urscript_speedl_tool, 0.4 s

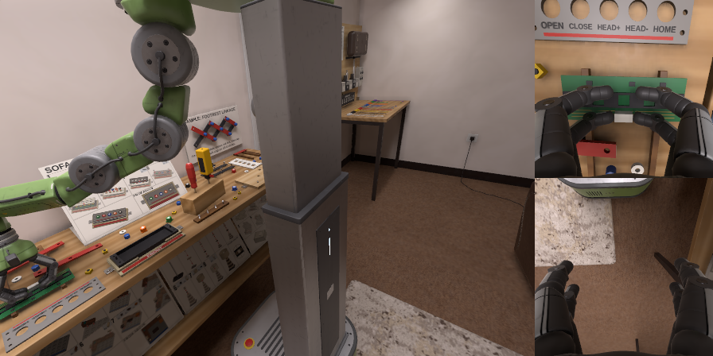R 234 705 1008, 1 100 0, -78 1 63, 126, tips 18 -74 147, 18 74 147, -18 74 147, -18 -74 147. L -674 495 457, 16 98 -13, -62 0 -79, 25, tips 18 20 131, 18 -20 131, -18 -20 131, -18 20 131. Base. Camera 1330, -4 43 90, 100 9 0

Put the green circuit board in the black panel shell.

speedl(in_tool([0.000, 0.000, 0.000, 0.00, 0.00, 0.00]), a=5) # right
rq_move(0) # right
set_thumb([0.000, 0.000, 0.000]) # right
set_index([0.000, 0.000, 0.000]) # right
set_middle([0.000, 0.000, 0.000]) # right
set_ring([0.000, 0.000, 0.000]) # right
speedl(in_tool([0.000, 0.000, 0.000, 0.00, 0.00, 0.00]), a=5) # left
rq_move(231) # left
set_thumb([0.000, -0.013, -0.003]) # left
set_index([0.000, 0.016, -0.006]) # left
set_middle([0.000, 0.016, -0.006]) # left
set_ring([0.000, -0.016, -0.006]) # left
set_base([0.000, 0.000, 0.000])
